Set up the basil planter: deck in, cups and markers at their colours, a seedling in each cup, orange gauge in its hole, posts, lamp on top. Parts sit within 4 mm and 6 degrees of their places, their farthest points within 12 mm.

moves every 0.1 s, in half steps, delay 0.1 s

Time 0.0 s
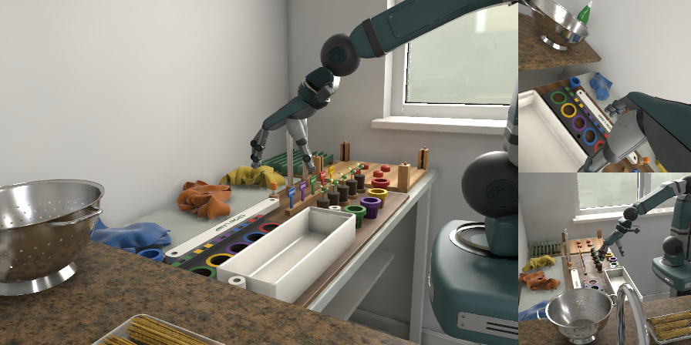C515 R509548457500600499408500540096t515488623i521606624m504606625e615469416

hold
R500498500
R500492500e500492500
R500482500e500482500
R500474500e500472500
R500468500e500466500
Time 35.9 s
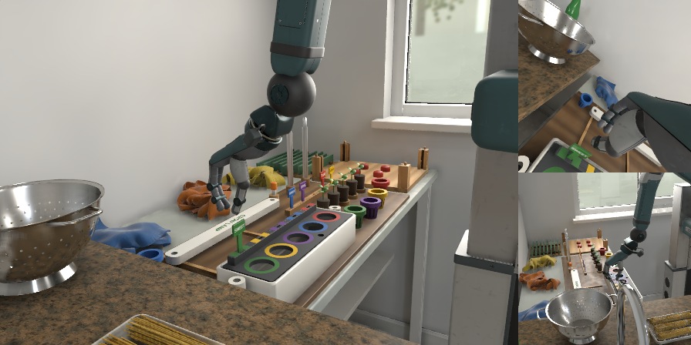C515 R483561432494600499421496561017t515531624i521562625m504563625e533424403

R456550570507494492500
R460544566507492492500
R464540559505492493500
R472532544505494496500
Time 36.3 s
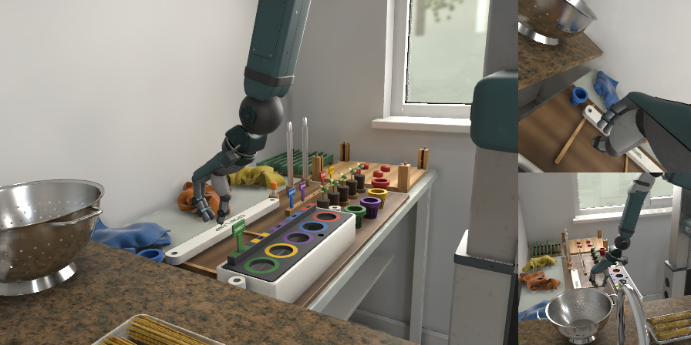C515 R473571447501600503417499556017t515531624i521562625m504563625e528436410

R483522530503496496500
R492510515
hold
hold
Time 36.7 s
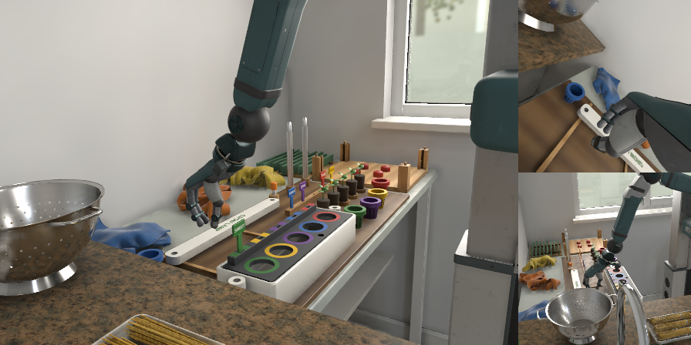C515 R470575452504600504416501555017t515531624i521562625m504563625e526443413

hold
B498500500
B493500500
B486500500
B479500500
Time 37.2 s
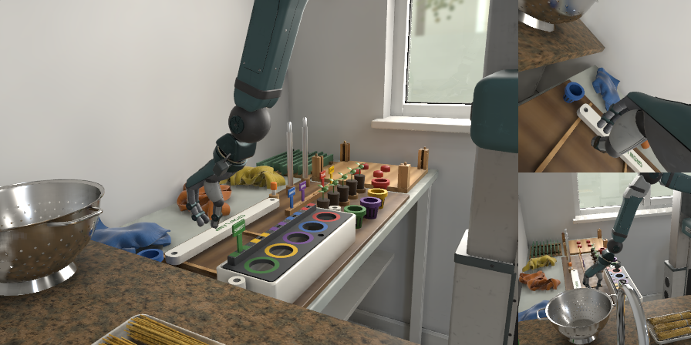C515 R471575453503600505416500555017t515531624i521562625m504563625e527443414

B471500500
B464500500
B458500500
B452500500
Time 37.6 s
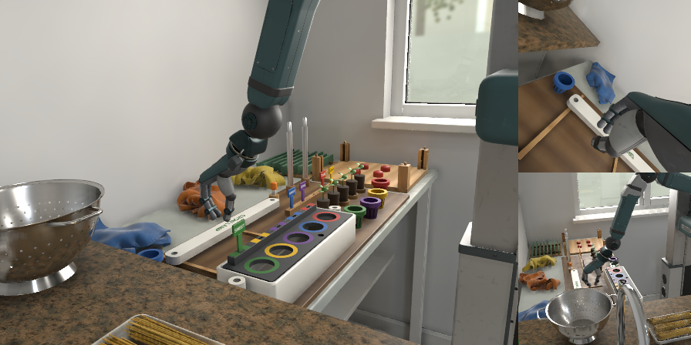C515 R477575463503600505416500555017t515531624i521562625m504563625e533443424

B446500500
B441500500
B437500500
B434500500
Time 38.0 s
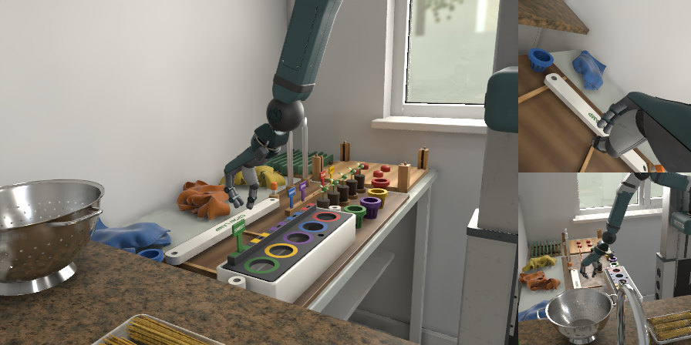C515 R489575481503600505416500555017t515531624i521562625m504563625e545443442

B431500500
B428500500
B426500500
B426500500
